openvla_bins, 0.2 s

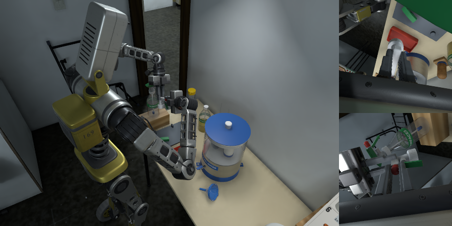R -13 -69 1299, -50 -15 86, 5 98 20, 15. L -49 -84 1343, 5 97 25, 79 -19 59, 13. Base. Camera 1151, -1 -73 -68

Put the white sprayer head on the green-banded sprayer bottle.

131 129 124 128 128 128 20 128 128 128 128 128 128 18 128 128 128
